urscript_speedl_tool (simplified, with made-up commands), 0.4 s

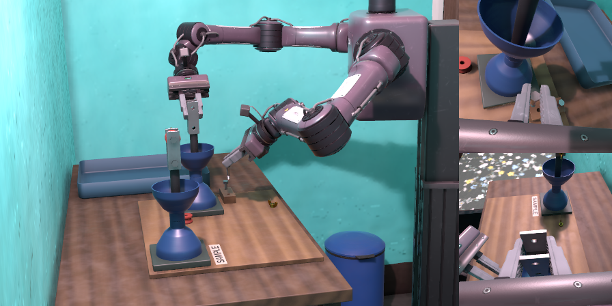R -111 399 1900, 14 61 -78, -98 0 -18, 28. L -22 539 1925, -74 61 30, 19 -24 95, 12. Base. Camera 683, -1 26 97, 100 3 0

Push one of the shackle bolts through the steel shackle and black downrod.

right: speedl(in_tool([0.001, 0.000, 0.001, 0.00, 0.00, 0.00]), a=5)
right: rq_move(216)
left: speedl(in_tool([0.081, -0.092, -0.088, -0.25, 0.08, -1.26]), a=5)
left: rq_move(255)
set_base([0.000, 0.000, 0.000])
